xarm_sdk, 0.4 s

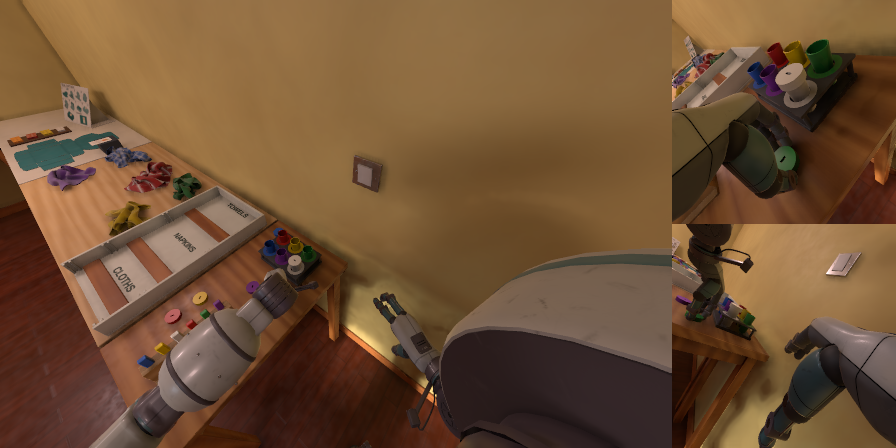R 278 -308 73, 57 -10 -82, 80 -14 58, 119, tips 21 -14 152, 30 130 154, 6 130 154. L 551 -85 20, 0 -1 -100, -100 5 0, 36, tips 21 -27 153, 33 -83 154, 9 -85 154. Camera 134 -42 742, 61 -37 -70, -52 -85 0
right.set_servo_cartesian([278.0, -307.7, 73.0, 144.7, -0.2, 80.1])
right.set_gripper_position(850)
right.move_thumb(21.3, -13.6, 151.9)
right.move_index(29.9, 129.7, 153.6)
right.move_middle(5.8, 130.3, 154.5)
left.set_servo_cartesian([551.1, -85.1, 19.7, 179.8, -0.4, -92.7])
left.set_gripper_position(259)
left.move_thumb(21.4, -27.4, 152.7)
left.move_index(33.5, -83.1, 154.1)
left.move_middle(8.5, -85.1, 153.9)

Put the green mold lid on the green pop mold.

right.set_servo_cartesian([278.5, -307.8, 72.9, 144.7, -0.2, 80.1])
right.move_thumb(21.2, -13.5, 151.9)
right.move_index(30.0, 129.5, 153.6)
right.move_middle(5.7, 130.2, 154.5)
left.set_servo_cartesian([557.4, -91.7, 57.6, 179.7, -0.4, -96.5])
left.set_gripper_position(154)
left.move_thumb(24.0, -56.2, 145.1)
left.move_index(31.7, -70.1, 151.1)
left.move_middle(8.2, -71.7, 149.4)
